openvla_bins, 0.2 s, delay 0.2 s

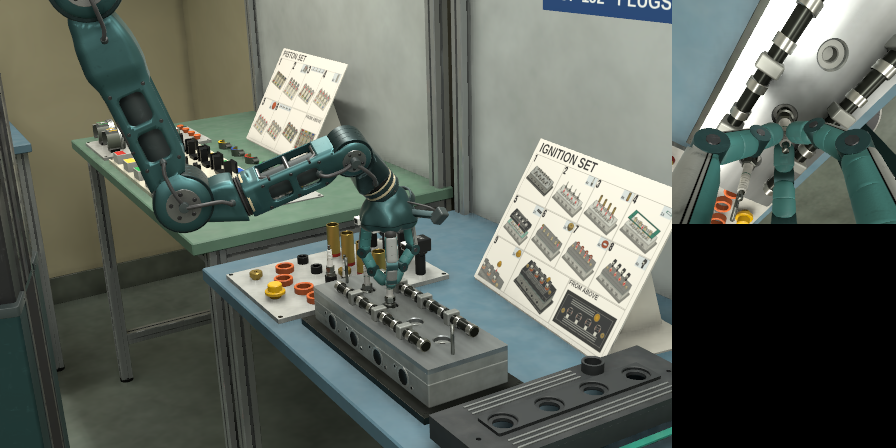R 90 90 1568, 5 95 32, -84 21 -49, 6, tips 0 -10 150, 10 6 151, -11 6 151. Base. Camera 715, -6 -94 -33

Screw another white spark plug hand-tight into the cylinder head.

128 128 128 122 44 101 11 128 128 128 128 128 128 128 128 128 128 128 128
